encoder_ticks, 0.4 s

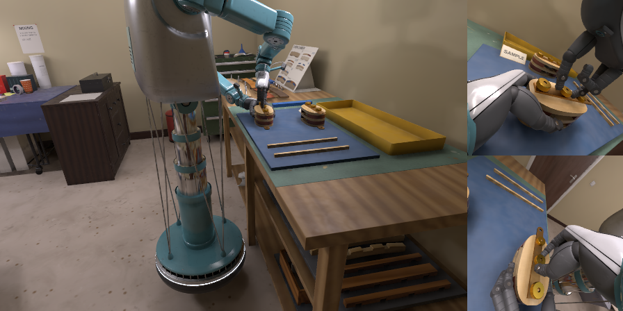R joints 71 4 -106 77 90 -103 -154, 335 -76 953, 0 0 -100, -63 -78 0, 10, tips 14 29 124, 15 63 125, 6 44 69. L joints 29 25 -83 75 20 15 96, 341 -60 901, -25 -92 -31, -97 24 6, 71, tips 16 -3 124, 22 -90 125, 5 -88 125. Torso joints 467. Base. Camera -218 -1164 1266, 32 85 -41, 93 -37 -5
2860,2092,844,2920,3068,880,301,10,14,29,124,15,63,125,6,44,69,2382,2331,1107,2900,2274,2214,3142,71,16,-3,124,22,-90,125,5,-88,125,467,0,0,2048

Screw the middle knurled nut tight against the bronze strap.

2811,2203,966,2892,3196,997,655,0,17,39,122,17,53,123,6,44,65,2386,2331,1102,2904,2276,2208,3148,56,20,-19,124,22,-77,125,3,-86,125,466,0,0,2048
